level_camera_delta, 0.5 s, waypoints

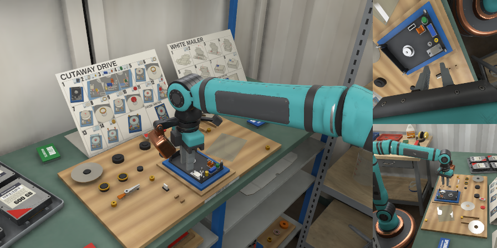R 8 556 725, 0 100 0, 45 0 -89, 26. Base. Camera 647, 1 51 86, 100 -1 0

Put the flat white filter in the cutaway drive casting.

R441530473499465501500 B500500500
